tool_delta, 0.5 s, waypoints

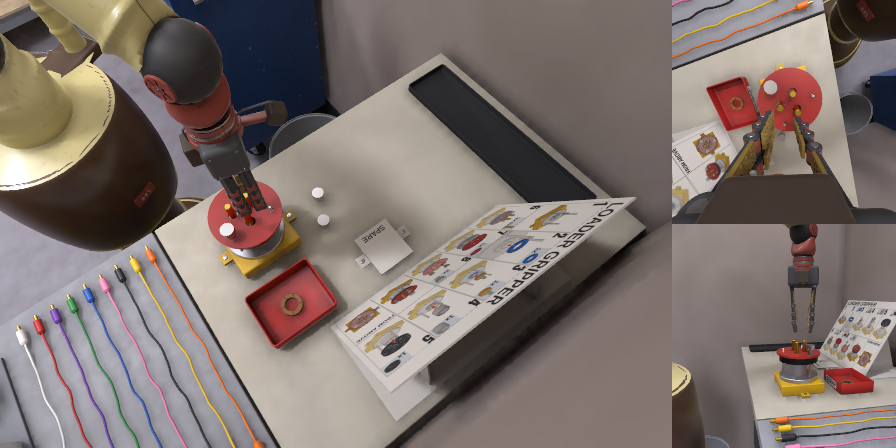R -176 590 325, 0 100 -1, -36 1 93, 30. Base. Camera 784, -5 91 41, 100 5 0

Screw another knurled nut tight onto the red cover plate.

R401542532500499372500
